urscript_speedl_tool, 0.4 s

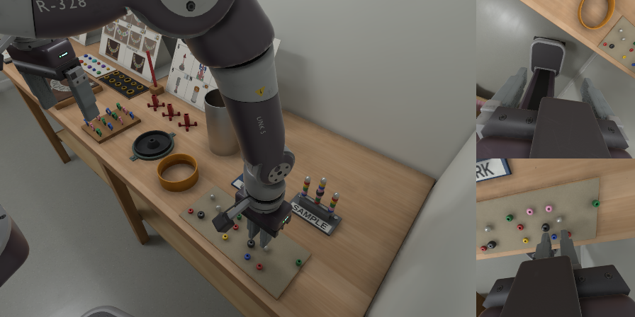R 40 519 304, 0 100 0, 75 0 -66, 19. L -321 299 449, 0 100 0, 93 0 -37, 94. Base. Camera 592, -1 70 71, 100 1 0

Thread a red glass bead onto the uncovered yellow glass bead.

speedl(in_tool([-0.064, 0.052, 0.059, 0.00, 0.00, 0.00]), a=5) # right
rq_move(204) # right
speedl(in_tool([0.000, 0.000, 0.000, 0.00, 0.00, 0.00]), a=5) # left
rq_move(0) # left
set_base([0.000, 0.000, 0.000])
